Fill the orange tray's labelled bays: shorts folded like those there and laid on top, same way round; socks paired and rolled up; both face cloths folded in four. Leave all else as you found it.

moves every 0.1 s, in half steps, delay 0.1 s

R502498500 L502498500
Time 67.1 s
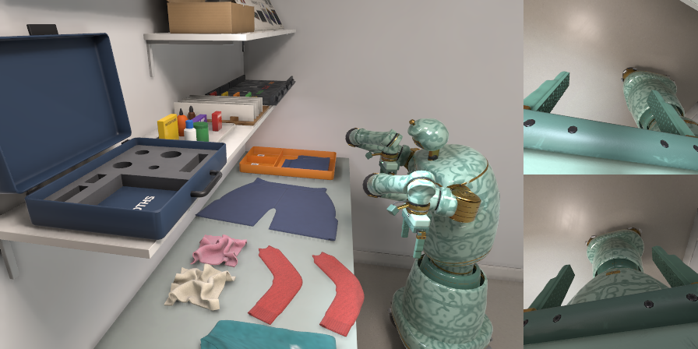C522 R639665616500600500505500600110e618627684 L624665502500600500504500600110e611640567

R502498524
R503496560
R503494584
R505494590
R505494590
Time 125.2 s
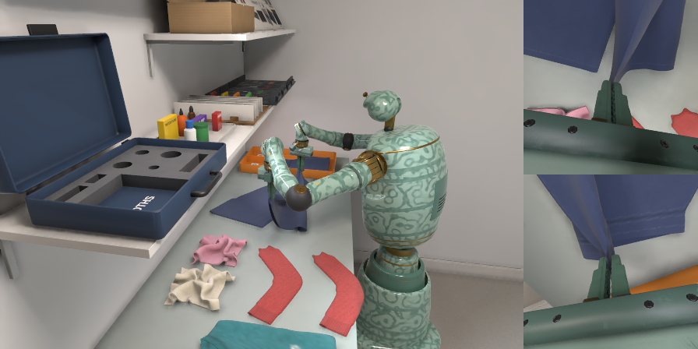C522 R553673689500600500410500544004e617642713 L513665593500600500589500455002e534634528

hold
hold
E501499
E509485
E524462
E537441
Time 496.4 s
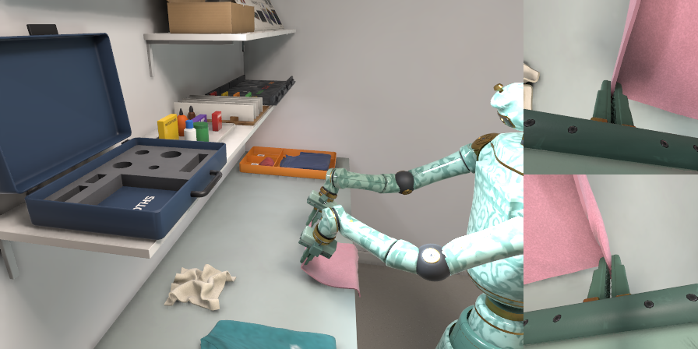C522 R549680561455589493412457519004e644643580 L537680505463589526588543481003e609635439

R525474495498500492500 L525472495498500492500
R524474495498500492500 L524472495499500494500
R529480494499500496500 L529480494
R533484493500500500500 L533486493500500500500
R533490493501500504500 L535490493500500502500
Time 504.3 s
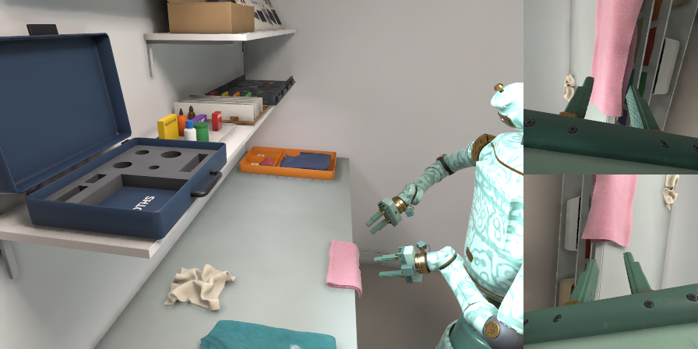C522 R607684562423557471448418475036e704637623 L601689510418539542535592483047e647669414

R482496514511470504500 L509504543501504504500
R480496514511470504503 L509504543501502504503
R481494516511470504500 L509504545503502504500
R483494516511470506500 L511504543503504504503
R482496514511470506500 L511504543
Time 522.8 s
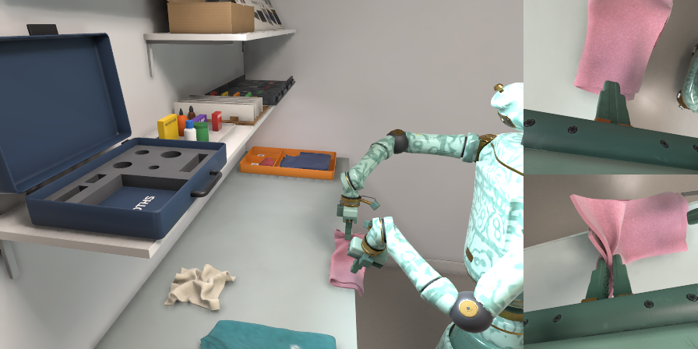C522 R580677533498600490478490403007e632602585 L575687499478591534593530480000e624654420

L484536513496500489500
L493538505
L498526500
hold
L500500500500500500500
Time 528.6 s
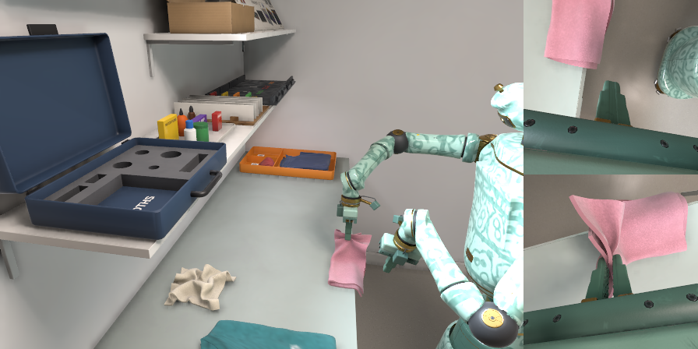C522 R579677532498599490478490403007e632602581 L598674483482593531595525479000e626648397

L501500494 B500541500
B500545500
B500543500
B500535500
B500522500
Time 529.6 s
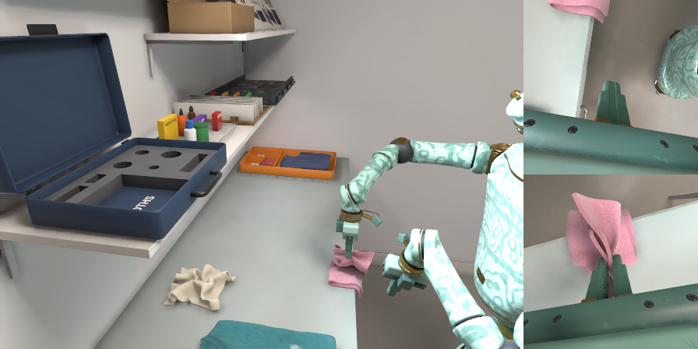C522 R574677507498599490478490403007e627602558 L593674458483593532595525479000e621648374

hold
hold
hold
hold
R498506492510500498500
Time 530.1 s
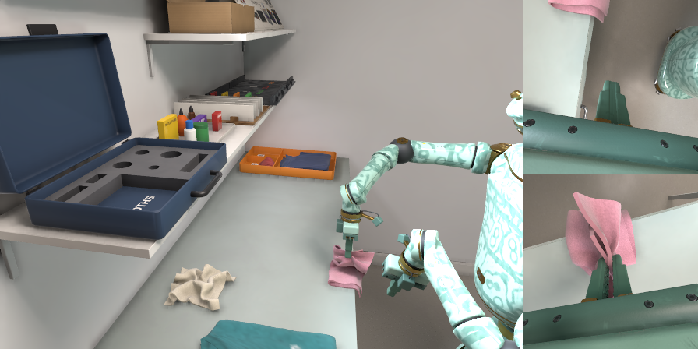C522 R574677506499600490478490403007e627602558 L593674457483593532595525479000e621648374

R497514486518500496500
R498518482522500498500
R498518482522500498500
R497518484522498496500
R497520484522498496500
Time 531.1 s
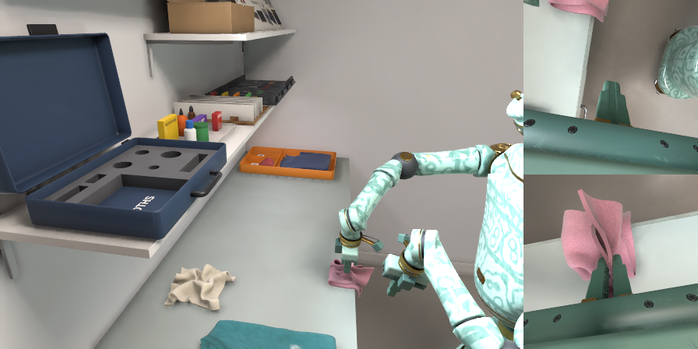C522 R572688499506597524479525405007e621609528 L593674457483593532595525479000e621648374

R502504498504500501500
hold
hold
R500498500
R500498500
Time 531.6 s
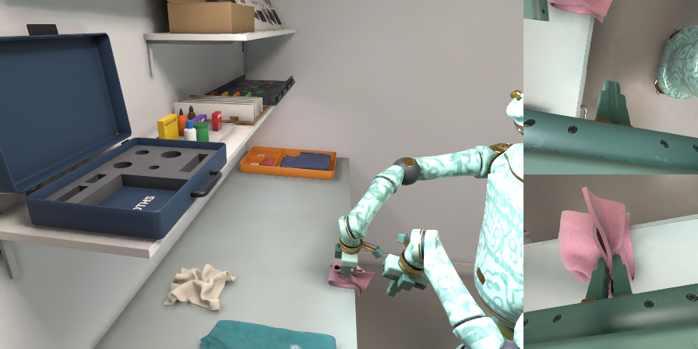C522 R572689499506596527479528406007e621609527 L593674457483593532595525479000e621648374

R498500498502500500500
R495504497506500499500
R493508497506500499500
R491508498506500499500
R492508500506500499500
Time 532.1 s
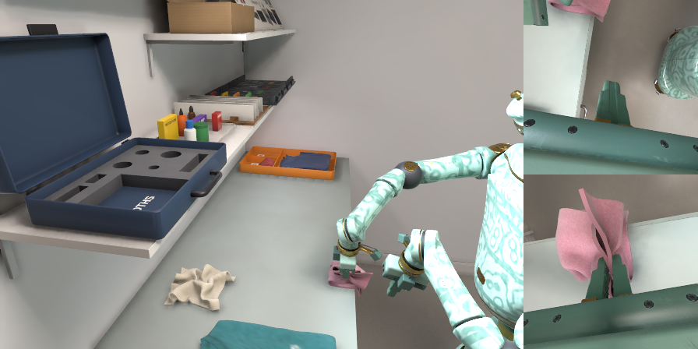C522 R570690498507595530480531407007e621612522 L593674457483593532595525479000e621648374

R493508497506500499500
R491506498508500500500
R491506498
R496504499504500501500
hold
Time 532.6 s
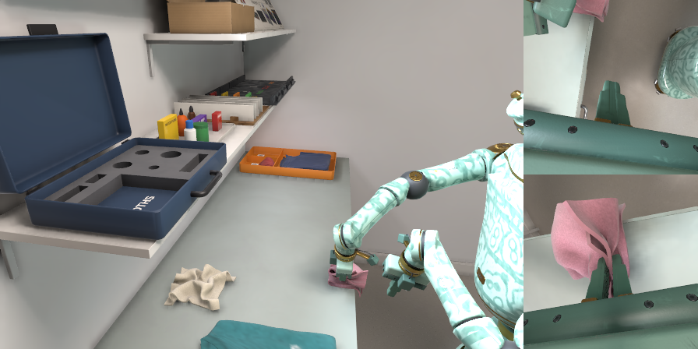C522 R569692498508593535480535409007e623617514 L593674457483593532595525479000e621648374

hold
hold
hold
R500500498500500500505
R499498494500500500511
R500496492
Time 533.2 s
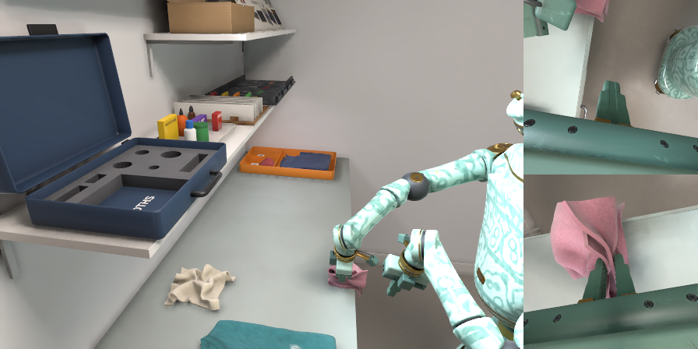C522 R568692497508593535480536409018e623617512 L593674457483593532595525479000e621648374

R500496492500500500506
R498496492
R498494492500500500505
R498494492
R500496492
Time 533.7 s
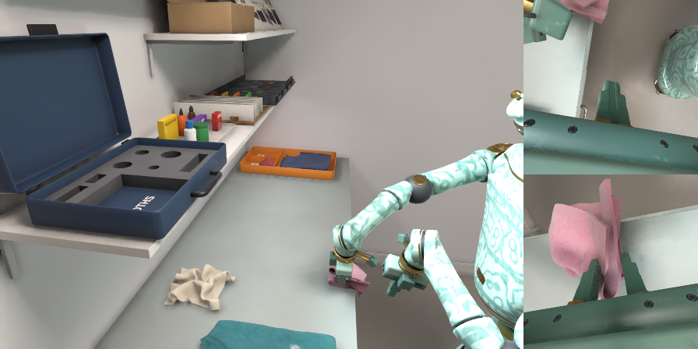C522 R568691495508593535480536409029e624618509 L593674457483593532595525479000e621648374

R501498494
hold
hold
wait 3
R503500504500500500493
R503502505500500500490
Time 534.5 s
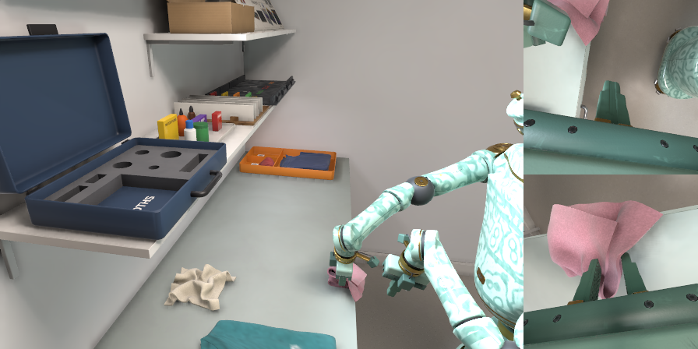C522 R568691494508593535480536409029e624618508 L593674457483593532595525479000e621648374

R504502507500500500490
R505502507500498500490
R504502507
R503502505500500500497
hold
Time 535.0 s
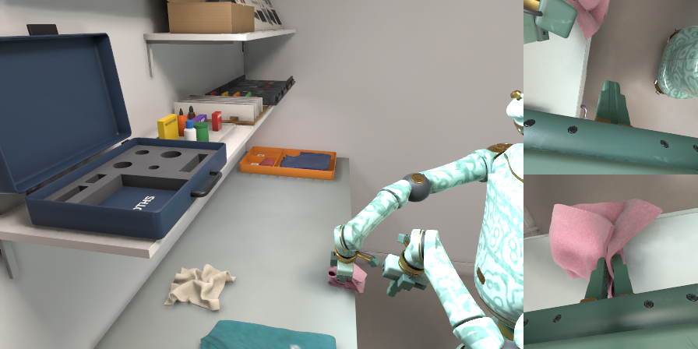C522 R569692496507593535481536409009e623617512 L593674457483593532595525479000e621648374

R502498500500500500503
hold
R500500502500500500495
hold
hold
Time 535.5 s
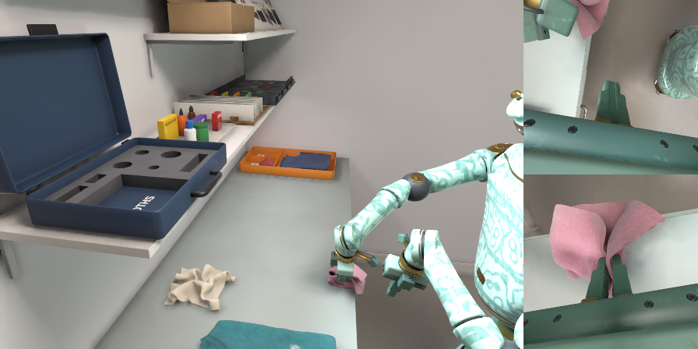C522 R569692496508593535481536409004e623617512 L593674457483593532595525479000e621648374

hold
hold
hold
hold
hold
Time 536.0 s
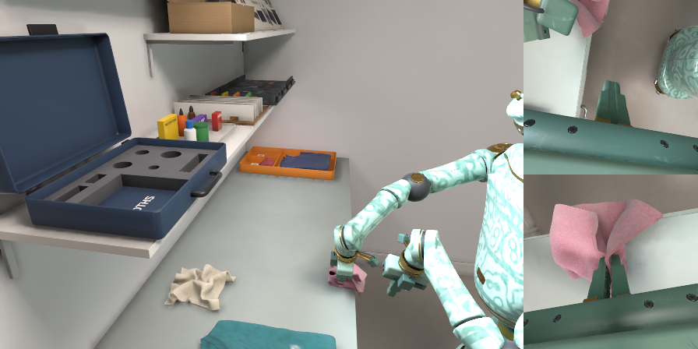C522 R569692496508593535481536409004e623617512 L593674457483593532595525479000e621648374

hold
hold
R503492504500496500500
R504486507500492500500
R504484511500490500500
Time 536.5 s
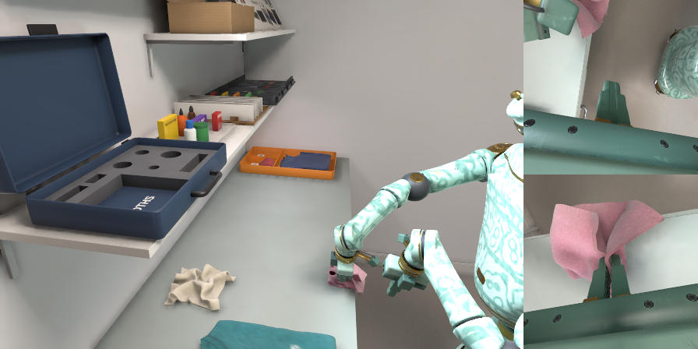C522 R569691497507593535482536408004e622615515 L593674457483593532595525479000e621648374

R504484511500488500500
R504484509500488498500
R504486511500488498500
R506492511500486500500
R506498511500484500500
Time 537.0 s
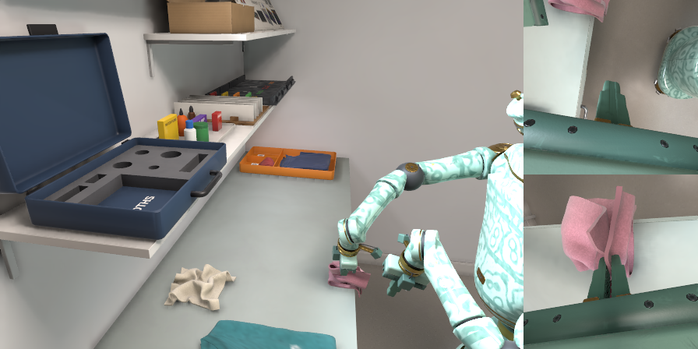C522 R570688499504593536491536407004e621611522 L593674457483593532595525479000e621648374

R506500511500484500500
R506502511500484500500
R504504511500484500500
R504508509500486498500
R504512507500488498500
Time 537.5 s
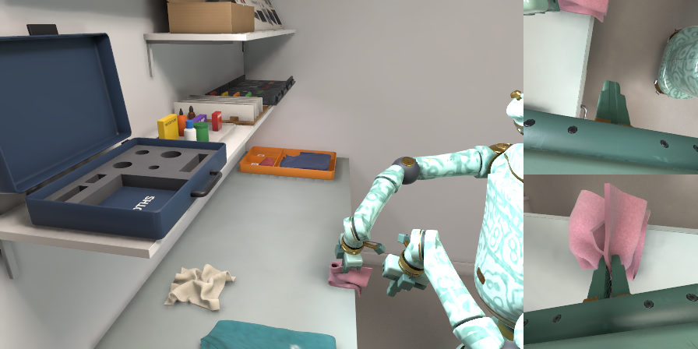C522 R571688502498593536505536407004e621609528 L593674457483593532595525479000e621648374

R503514505500488500500
R503510504
hold
hold
hold
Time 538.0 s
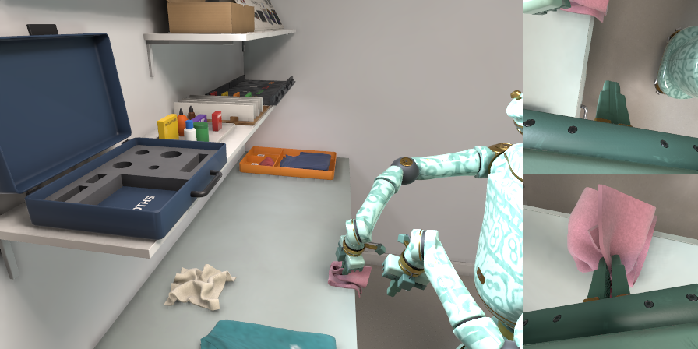C522 R572691503496593536512536407004e621610531 L593674457483593532595525479000e621648374

R499494494500508500500
R497490486500516502500
R496490482500518502500
R495492483500518500500
R495496485500520500500
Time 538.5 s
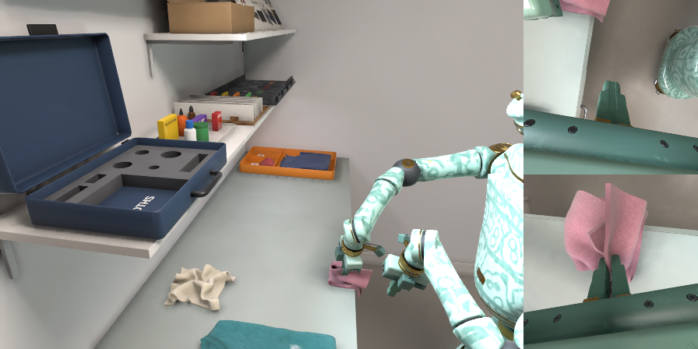C522 R570689500500593536500536407004e621611525 L593674457483593532595525479000e621648374

R495502485500522500500
R495504485500520500500
R495504485500520502500
R493508487500518502500
R496514489500514500500
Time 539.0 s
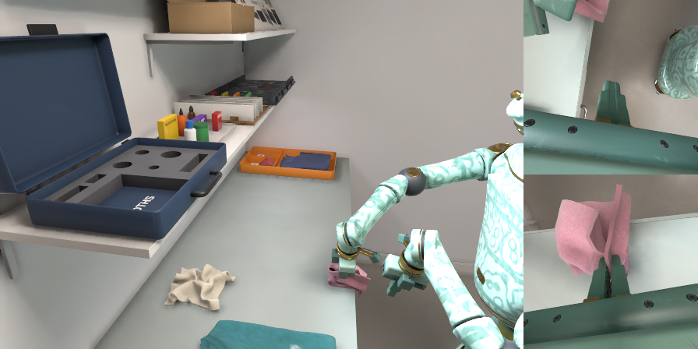C522 R569690496507593535483536408004e623616515 L593674457483593532595525479000e621648374

hold
R500502498500502502500
hold
hold
hold
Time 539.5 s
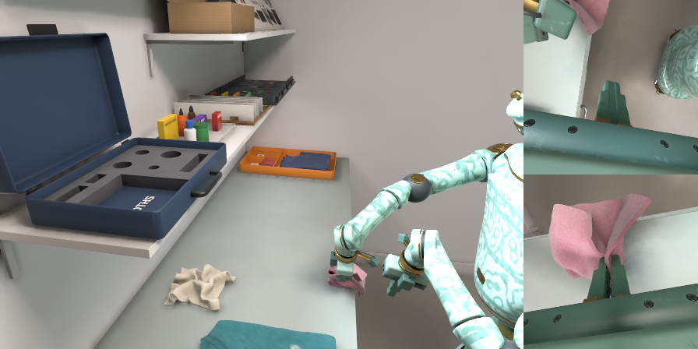C522 R568692496507593535480536409004e624617512 L593674457483593532595525479000e621648374

R500500498500500500510
R499500494500500500517
R501500494498500500500
R501498496496500501510
R500498500494500501500
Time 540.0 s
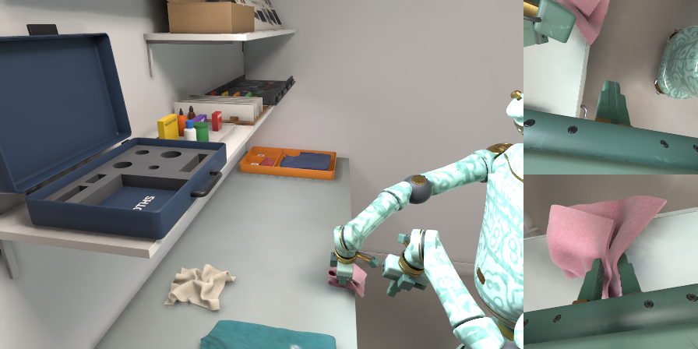C522 R568692495507594534480535408032e624618510 L593674457483593532595525479000e621648374

R501498504492500502508
R501498506490500502500
R504498507490500502500e489482537
R503498504
hold
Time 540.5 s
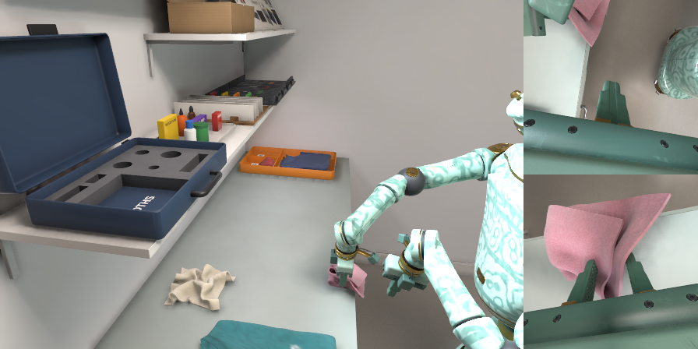C522 R568692496505596527480528406039e622614519 L593674457483593532595525479000e621648374

hold
hold
hold
R502504502498500500497
R502508502496500499493
R500508502
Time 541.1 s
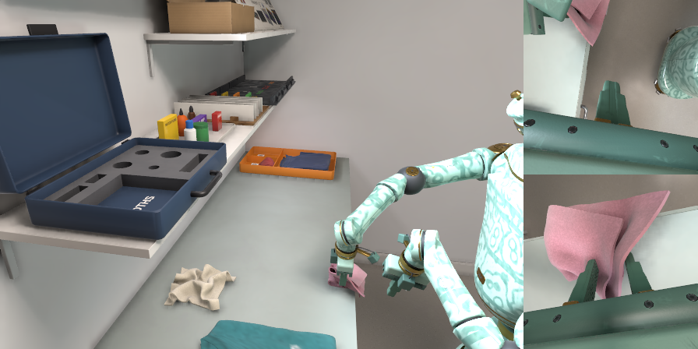C522 R569692496506596526480527406032e622615520 L593674457483593532595525479000e621648374

R500506500496502501490
R499504496
R499502494496500501490
R500500492496500501500
R500500492496500501494
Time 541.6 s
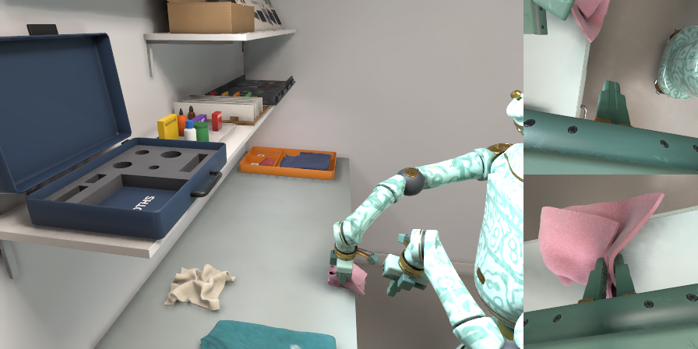C522 R568694495506597523479524405013e622616520 L593674457483593532595525479000e621648374

R499500494496500501494
hold
R502500498
hold
hold
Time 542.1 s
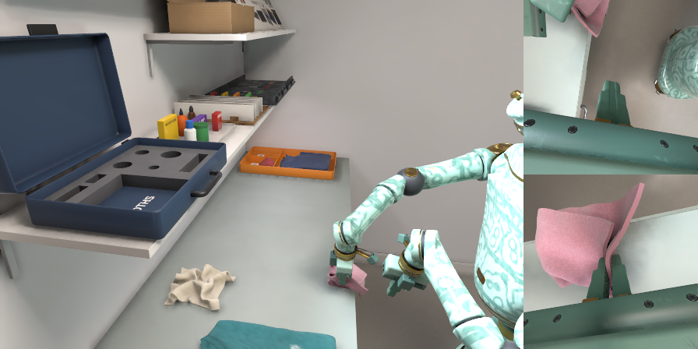C522 R568694494505598521479522405006e622616520 L593674457483593532595525479000e621648374

hold
hold
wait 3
R500496502
R502484508
R505470513502500502500
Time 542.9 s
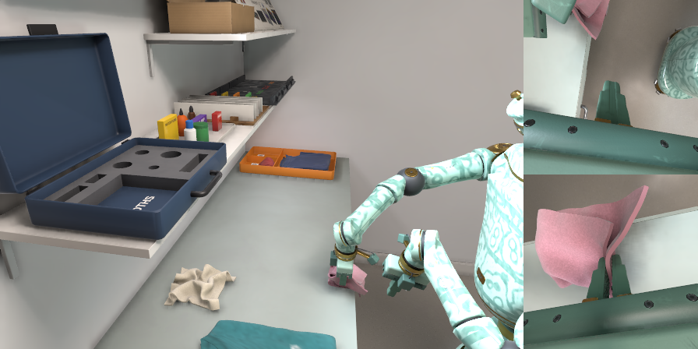C522 R568694494505598521479522405006e622616520 L593674457483593532595525479000e621648374

R505464517
R505462517
R505462517
R505464517
R506468521498498500500e498468533
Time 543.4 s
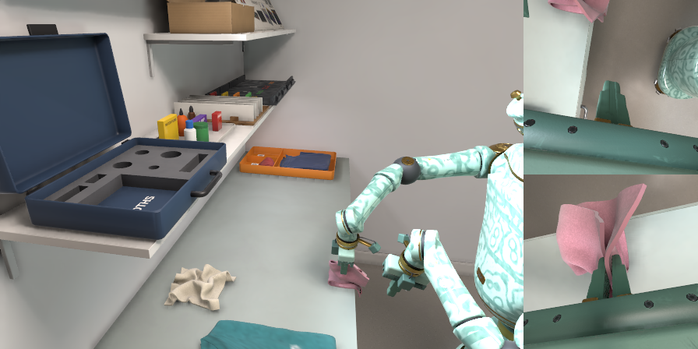C522 R569685498504597522479522405006e621608528 L593674457483593532595525479000e621648374

R507470523494500501500
R507472527492500502500
R507472527490500502500
R507472527490500500500
R505472527490500500500
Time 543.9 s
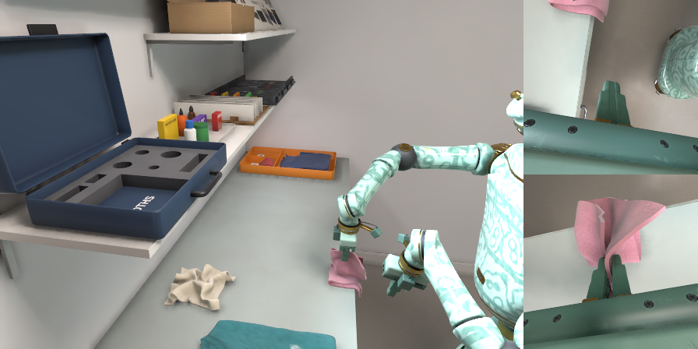C522 R571676505502599516479516404006e622600543 L593674457483593532595525479000e621648374

R505474527490500502500
R507474527490500502500
R507478527490500502500
R508482529490500500500
R508490531486500501490
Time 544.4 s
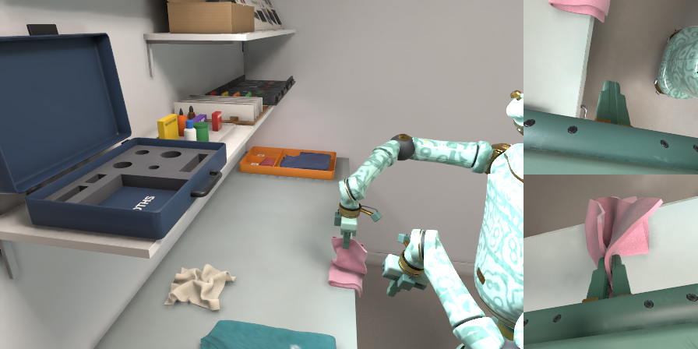C522 R573670512500600507479507402006e626597556 L593674457483593532595525479000e621648374

R509494533484500503500
R509496535484500503500
R509496535484500503500e529500551
R509496535484500503500
R507496533484500503500
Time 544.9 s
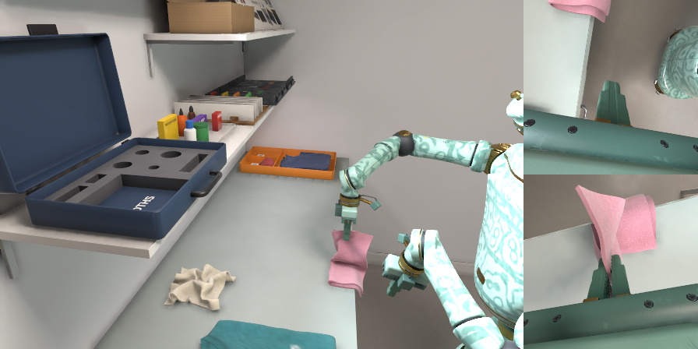C522 R575669521498600494479494402005e632598567 L593674457483593532595525479000e621648374

R504498522
R501498506496500501500
hold
R502500500
hold
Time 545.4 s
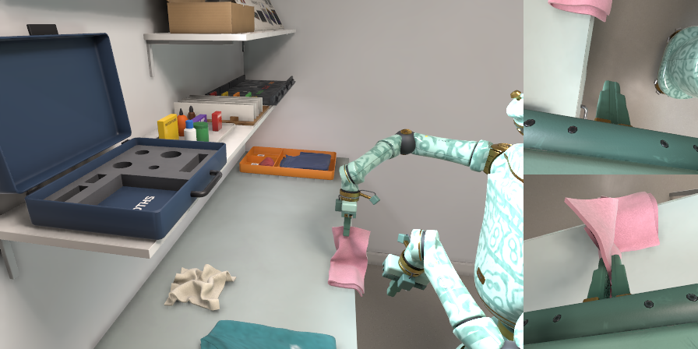C522 R576668525497599487479487403005e635599573 L593674457483593532595525479000e621648374

hold
hold
hold
hold
hold
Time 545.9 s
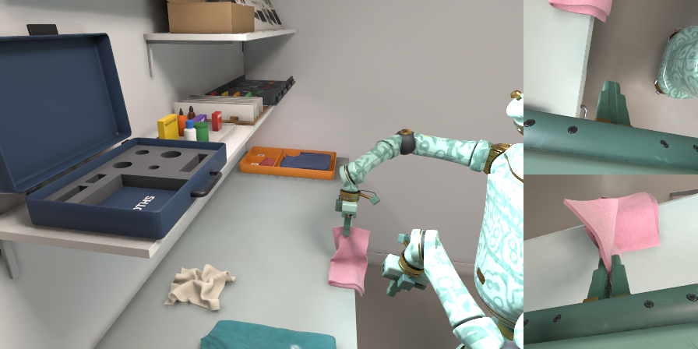C522 R576669525497599487479487403005e636599573 L593674457483593532595525479000e621648374

hold
hold
hold
hold
hold
R502504510492500502500
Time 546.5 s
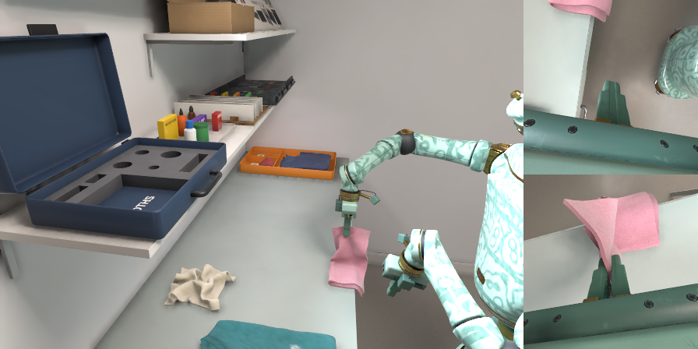C522 R576669525497599487479487403005e636599573 L593674457483593532595525479000e621648374

R506510519488500502500
R507514523486500503500
R507514523486500503500
R506514521484500503500
R506514521484500503500
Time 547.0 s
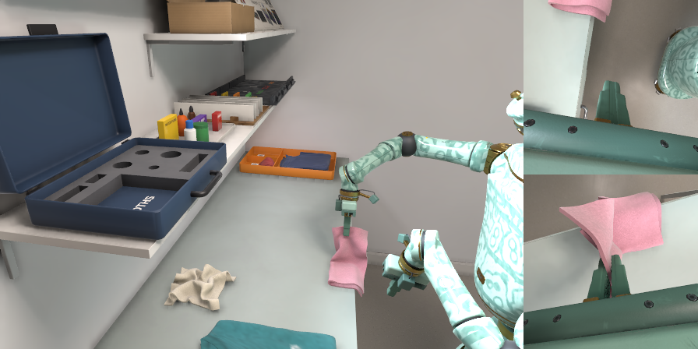C522 R577672530495598478479478405005e640603579 L593674457483593532595525479000e621648374

R507514523486500503500
R505514524486500503500
R504514522486502503500
R506514521486502503500
R506516519484500503500
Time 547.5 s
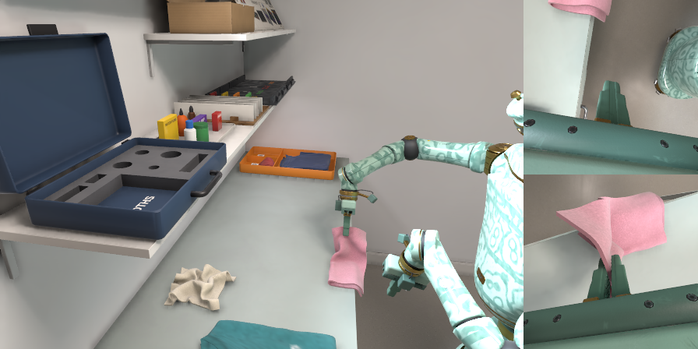C522 R578676536492593465480464409005e648610586 L593674457483593532595525479000e621648374

R504518518484500503500
R504520518482500504500
R504520518482500504500
R505520517484500503500
R505520515484500503500
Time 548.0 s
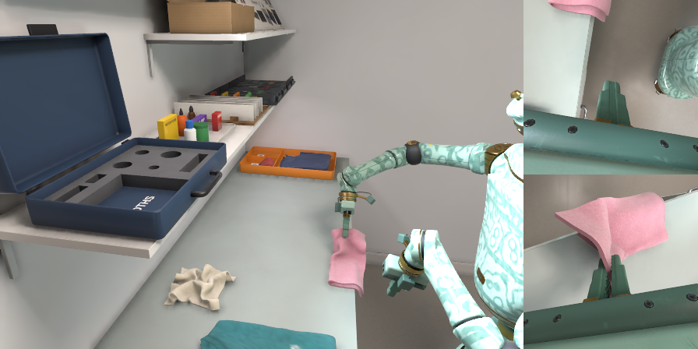C522 R579681541490587453481452415005e652615588 L593674457483593532595525479000e621648374

R503520516482500504500
R504520518482500504500
R503520516484500503500
R503522514483502505500
R502522512483502505500
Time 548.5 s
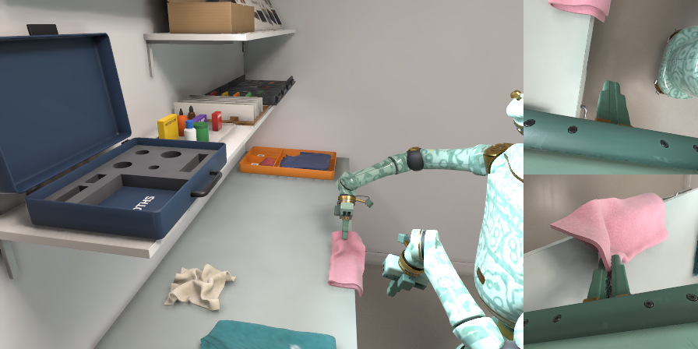C522 R581687546487578439483438424005e657623589 L593674457483593532595525479000e621648374

R503522514482500504500e510542490
R502522512482500504500e509546486
R504522511482500504500e507540484
R504512507e504524491
R502504502496500501500
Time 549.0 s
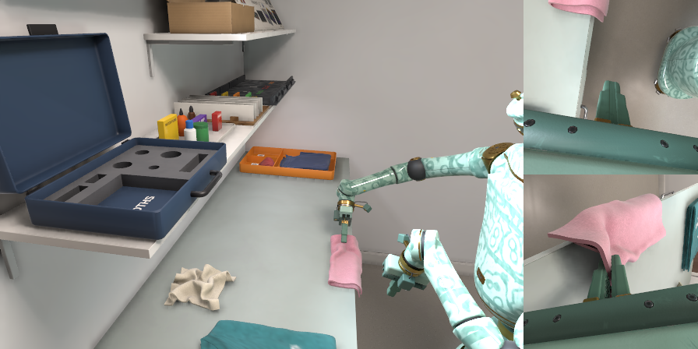C522 R581693549484568428485427434005e658632586 L593674457483593532595525479000e621648374

hold
hold
hold
hold
hold
R502496498500500500510
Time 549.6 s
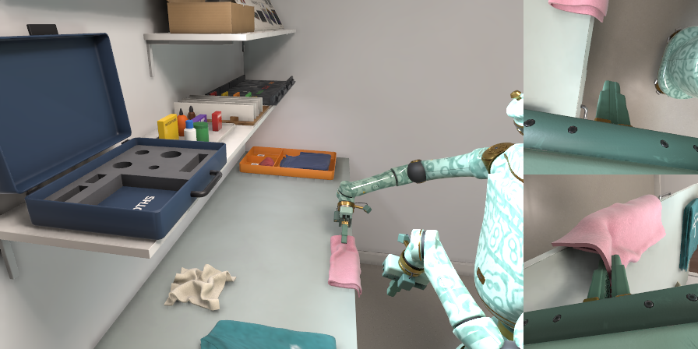C522 R581693549484567427485426435005e659633586 L593674457483593532595525479000e621648374

R501494496
R503494504e506506501
R504496511e508510498
R507500517e508508500
R505498517500500502504e507504503
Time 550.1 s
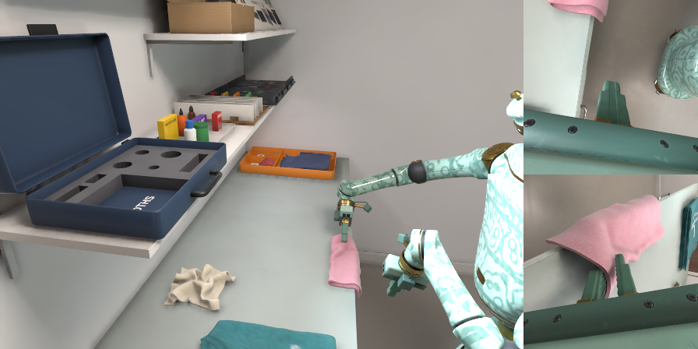C522 R582693550484567427485426435015e660634586 L593674457483593532595525479000e621648374

R506498519e507504503
R506498519e506504501
R508498519e506506501
R506498519e504506501
R506498519e504504499
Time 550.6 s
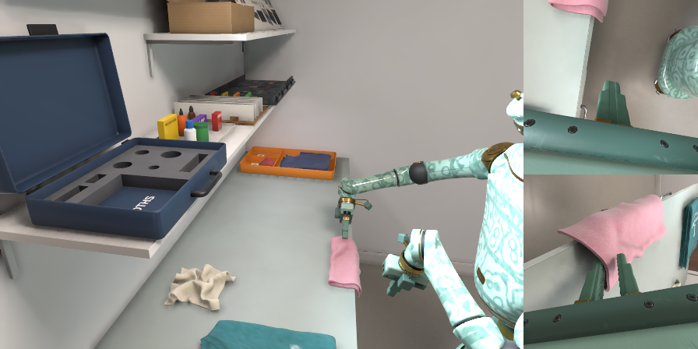C522 R584692555484567427486425435019e662636587 L593674457483593532595525479000e621648374

R506496519500500500503e504504499
R506496519e504502499
R505498517e502504500
R504498509
hold
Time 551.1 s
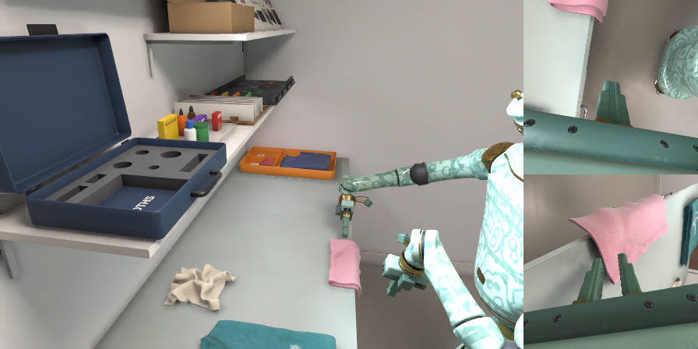C522 R585692560484567427486425435022e663636586 L593675457483593532595525479000e621648374

hold
R500498500
hold
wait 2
R511488506500514498503 L502502498498508509510
R521476512499526496504e562502533 L501504496498516519513
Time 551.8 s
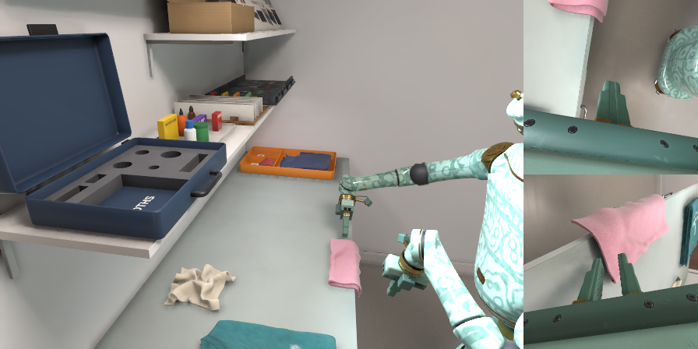C522 R586691561482567428483426435025e665636588 L592675457481593532594527477010e622648374

R528470517499532496500 L503506495498520523500
R525470515497532496500 L503506495496520523505
R525470513497532496500 L501506496496520521500
R525472515497532495504 L501506496496520521505
R525472515497532495500 L501506496496520521500
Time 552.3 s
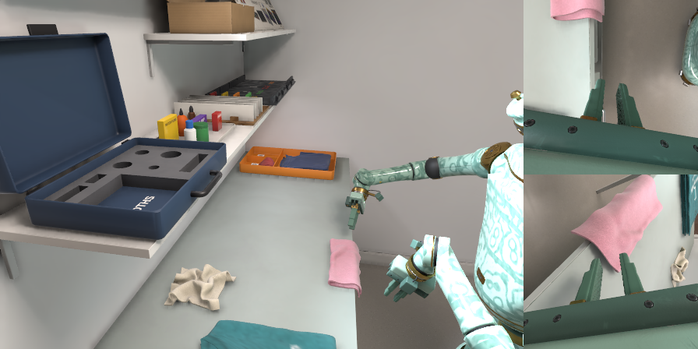C522 R592683565464567436461426445030e683632597 L593676456469589534580544460023e627651371

R525472513497532496500 L501506496496520523505
R524480505498532500500 L501506496498520523500
R524488497499530504503 L504506497498518523505
R523492491497530507500 L501506496500510522500
R523492491498532509500 L500508498504498520505
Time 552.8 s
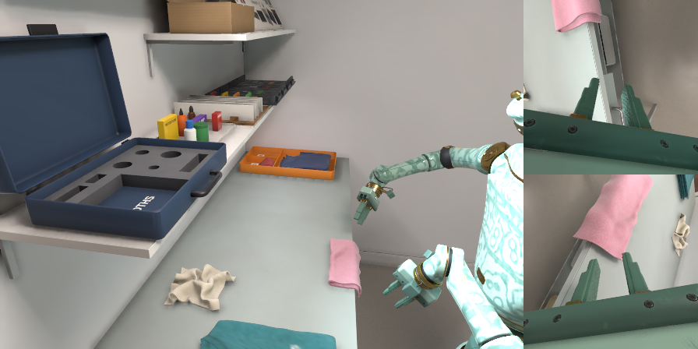C522 R599679566445566448448425460033e698622602 L593678455456581538562558447033e633653366

R521492492500532508500 L498510498508488519500
R521492492499530506503 L498512498510482518504
R519494492499526506500 L500510498510482518500
R517494493499522506500 L500506498509484515500
R517494493499522506500 L498506498507486513505
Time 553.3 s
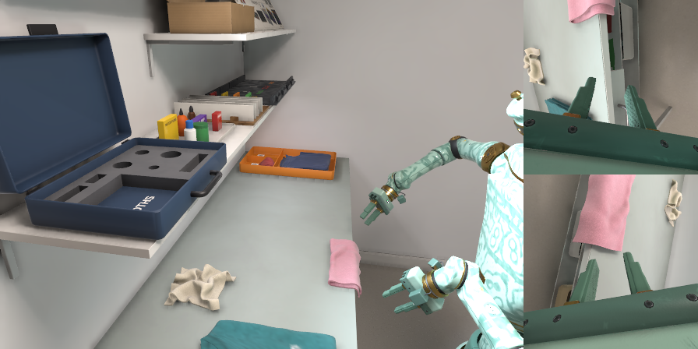C522 R604677564430562465444421474036e705613604 L592681455439570537558571461042e642658365

R517494493499522504500 L498506498507486515500
R517496493499522504500 L500506498507486515500
R517496493499524506503 L500508498509484515504
R519494494499526506500 L497508496509482516500
R521490494498530509500e520510496 L497508496510480518505
